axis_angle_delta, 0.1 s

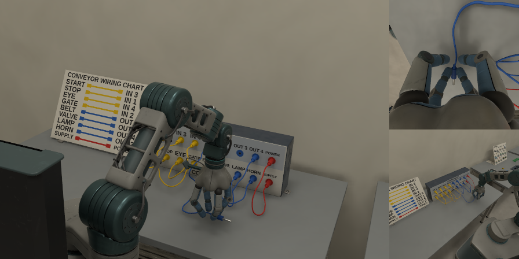R 401 -235 854, 0 0 -100, 62 -79 0, 27, tips 0 -27 158, 26 0 158, 0 19 159, -19 0 160. Base. Camera -749 -604 1625, 86 33 -38, 37 -93 5

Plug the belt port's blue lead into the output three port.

position: 0.0 0.0 1.0; rotation: 0.13 0.99 -0.07 0.1; gripper: 1.2; thumb: 0.0 0.0 0.0; index: 0.1 0.0 0.0; middle: 0.0 -1.5 -0.7; ring: 1.4 0.0 -0.7
base: 0.0 0.0 0.0
